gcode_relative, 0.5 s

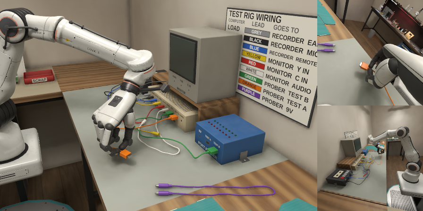R 418 -385 38, -3 -6 -100, -91 -42 5, 0, tips 24 55 154, 26 77 157, 9 62 97, -14 59 86, -30 57 78. Base. Camera 223 -1093 519, 39 83 -40, 90 -43 0

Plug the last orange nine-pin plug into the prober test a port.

G91 G1 X26.4 Y-58.9 Z2.3 A0.1 B0.0 C20.2 S0.2
